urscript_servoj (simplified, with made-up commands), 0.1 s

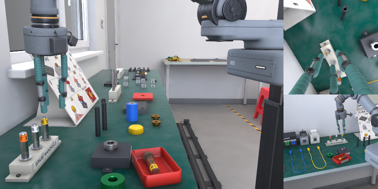R joints 2 -6 53 69 -27 67 -103, 690 -18 916, 3 -13 -99, -100 -4 -2, 42. Torso joints 781. Base. Camera 589 671 1082, -20 -96 -21, -98 21 0
servoj([0.0421, -0.0991, 0.9258, 1.2076, -0.4744, 1.1669, -1.7898])
rq_move(171)
set_torso([0.781])
set_base([0.000, 0.000, 0.0000])

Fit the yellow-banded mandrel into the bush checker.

servoj([0.0961, -0.0752, 1.0522, 0.9522, -0.4033, 1.3406, -2.0695])
set_base([0.000, 0.000, 0.0001])
